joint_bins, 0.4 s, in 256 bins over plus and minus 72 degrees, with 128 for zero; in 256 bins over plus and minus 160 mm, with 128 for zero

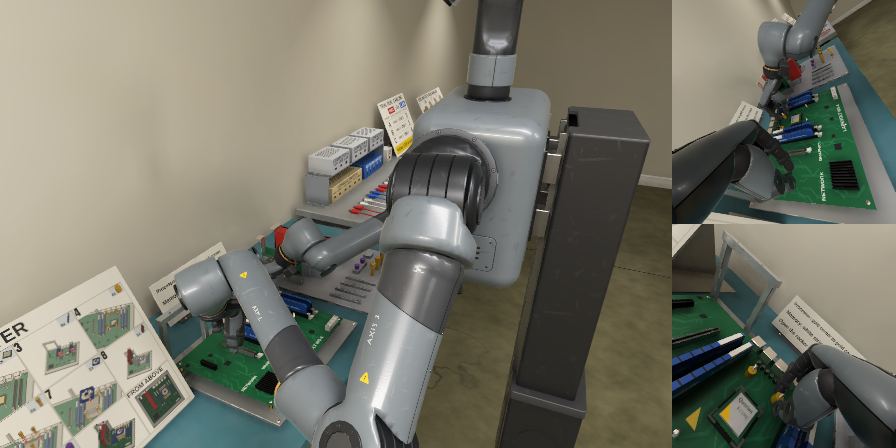R joints 21 34 -60 101 0 -60 64, 519 -54 35, 2 1 -100, 99 16 3, 0, tips 17 34 123, 24 57 125, 6 45 63, -14 43 56. L joints -4 43 -19 127 56 -69 -27, 432 171 117, 0 0 -100, -46 89 0, 0, tips 17 -36 124, 24 -56 125, 6 -44 75, -13 -40 67. Torso joints 780. Base. Camera -33 741 702, 37 -83 -43, -91 -41 0

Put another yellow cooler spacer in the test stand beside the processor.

128 128 128 128 128 128 128 8 127 121 130 129 136 131 128 128 128 128 128 128 128 128 128 128 128 128 128 0 128 128 128 128 128 128 128 128 128 128 128 128 128 128 128 128
